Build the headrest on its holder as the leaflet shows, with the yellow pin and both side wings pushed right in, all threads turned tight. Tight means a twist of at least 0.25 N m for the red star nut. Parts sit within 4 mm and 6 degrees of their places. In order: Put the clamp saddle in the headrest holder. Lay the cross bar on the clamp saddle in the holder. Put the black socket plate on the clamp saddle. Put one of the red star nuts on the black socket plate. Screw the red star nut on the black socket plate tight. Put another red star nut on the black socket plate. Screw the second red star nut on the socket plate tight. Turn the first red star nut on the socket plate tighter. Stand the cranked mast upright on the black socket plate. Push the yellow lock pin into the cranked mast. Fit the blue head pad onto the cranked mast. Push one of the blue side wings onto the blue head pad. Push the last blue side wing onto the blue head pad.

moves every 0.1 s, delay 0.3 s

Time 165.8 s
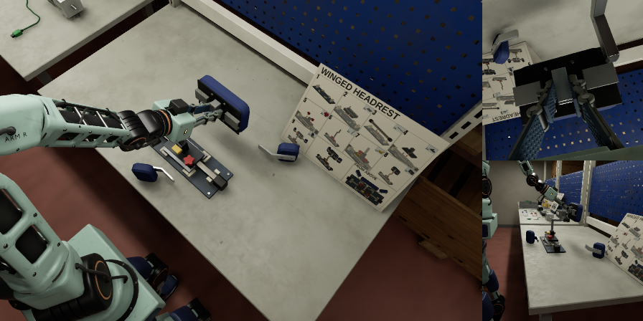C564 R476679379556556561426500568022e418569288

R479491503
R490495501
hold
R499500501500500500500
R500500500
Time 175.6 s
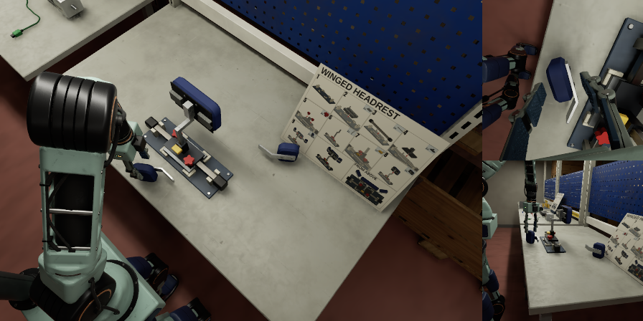C564 R421723353500600500514500599061e447583308

R500503500
hold
R500500500
R500500500500500499460
R500500500500500500460
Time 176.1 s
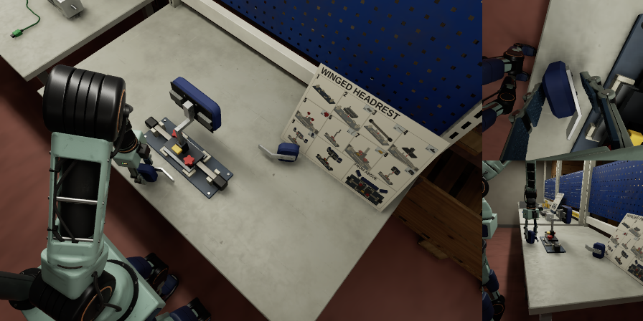C564 R421731353500600500514500599061e447587314

R500500500500500500460
R500500500500500500460
R500500500500500500462
hold
hold
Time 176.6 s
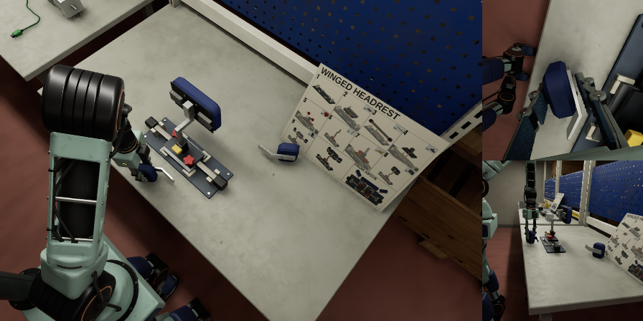C564 R421731353501600500513499599036e446587314

hold
R500494500
R501487500
R503476501500502500500
R504466503500506500500e500482476
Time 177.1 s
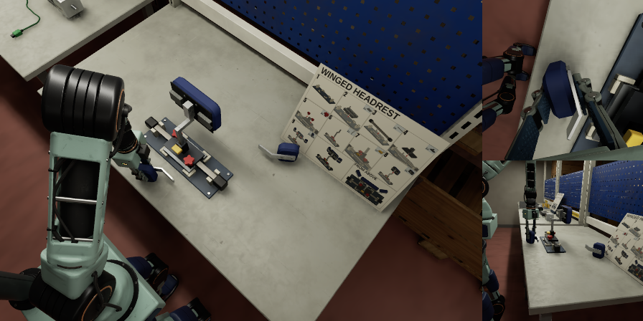C564 R421731353501600500514500599036e446587314

R510457506500511499500
R516453509499517499500e506484469
R523451511499525499500e515490470
R529453513499530499500e515493475
R532453514499534499500e513495478
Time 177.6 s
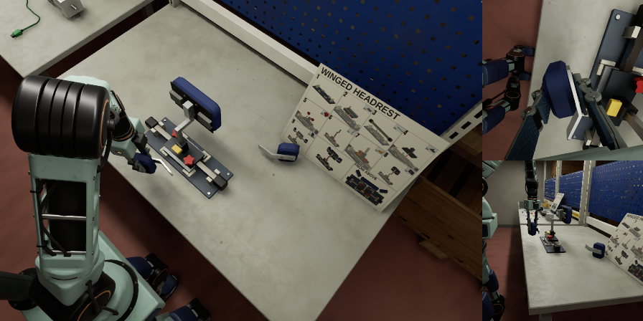C564 R424713355502600501526498597036e446579303

R533456513499535499500e513498483
R536460512500536498500e513500487
R536464510500536498500e512501491
R536466509500536498500e508501493
R535468507500536499500e508502495
